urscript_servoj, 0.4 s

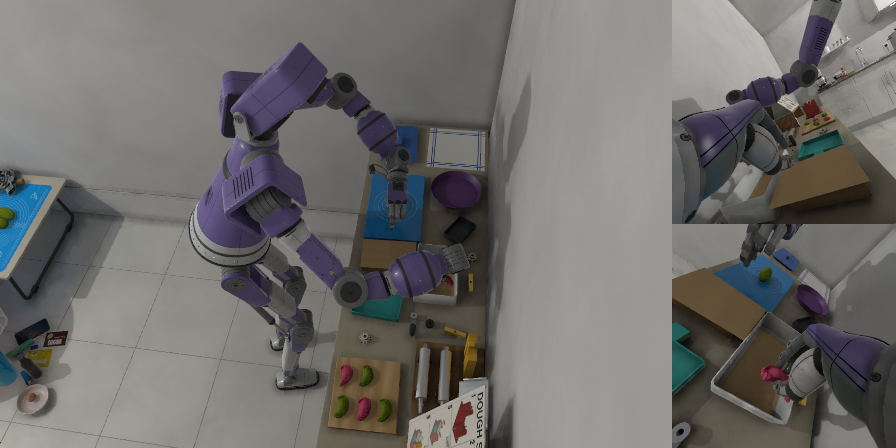R joints 51 35 -19 74 68 -86 -64, 508 -273 86, -4 -10 -99, 34 94 -10, 17, tips 15 30 124, 24 63 125, 6 63 125, -10 41 63. L joints 91 26 -116 77 6 46 61, 398 -76 126, -22 -60 -77, 9 77 -63, 4, tips 15 -33 124, 15 -61 126, 6 -44 75, -10 -40 66. Torso joints 496. Base. Camera 74 -1239 1631, 8 62 -78, 98 -19 -5
servoj([0.8889, 0.6190, -0.3374, 1.2830, 1.1925, -1.4924, -1.1085]) # right
rq_move(209) # right
set_thumb([0.015, 0.030, 0.124]) # right
set_index([0.024, 0.063, 0.125]) # right
set_middle([0.006, 0.063, 0.125]) # right
set_ring([-0.010, 0.041, 0.063]) # right
servoj([1.5871, 0.4460, -2.0177, 1.3525, 0.1120, 0.8059, 1.0712]) # left
rq_move(243) # left
set_thumb([0.015, -0.033, 0.124]) # left
set_index([0.015, -0.061, 0.126]) # left
set_middle([0.006, -0.044, 0.075]) # left
set_ring([-0.010, -0.040, 0.066]) # left
set_torso([0.496])
set_base([0.000, 0.000, 0.0000])

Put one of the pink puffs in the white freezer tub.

servoj([0.8776, 0.6079, -0.3413, 1.2534, 1.1850, -1.4638, -1.1338]) # right
rq_move(212) # right
set_thumb([0.015, 0.031, 0.124]) # right
set_middle([0.006, 0.063, 0.124]) # right
set_thumb([0.014, -0.033, 0.124]) # left
set_index([0.015, -0.061, 0.125]) # left
